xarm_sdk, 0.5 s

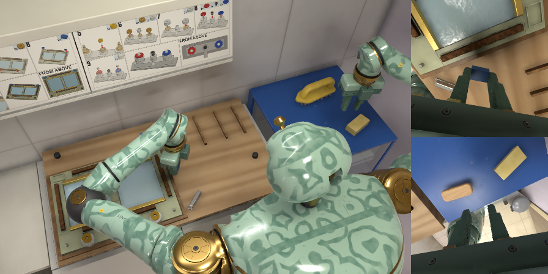R 399 -367 1060, 0 0 -100, -25 -97 0, 28. L 453 185 936, 2 0 -100, 82 -57 1, 29. Base. Camera -158 325 1938, 55 -21 -81, -35 -94 1
right.set_servo_cartesian([399.4, -366.5, 1059.5, 180.0, -0.2, -14.5])
right.set_gripper_position(219)
left.set_servo_cartesian([453.2, 184.8, 936.0, 179.2, -0.6, 55.4])
left.set_gripper_position(222)
base.move(0.0, 0.0, 0.0)

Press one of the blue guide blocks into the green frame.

right.set_servo_cartesian([399.5, -366.3, 1059.6, 180.0, -0.1, -14.5])
left.set_servo_cartesian([547.6, 226.3, 938.9, 176.0, -5.2, 11.3])
left.set_gripper_position(2)
